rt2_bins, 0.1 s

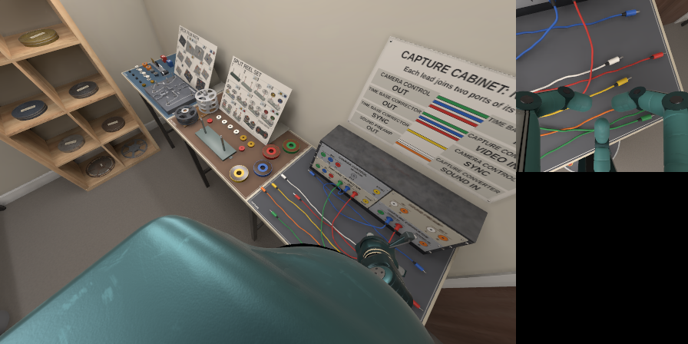R 388 -156 992, 34 -31 -89, -77 -63 -8, 26, tips 0 -22 136, 18 11 136, -19 11 137. Base. Camera 81 48 1614, 40 37 -84, 68 -73 0

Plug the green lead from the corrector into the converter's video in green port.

0 110 116 121 140 136 114 210 128 128 128 128 128 128 128 128 128 128 128 128
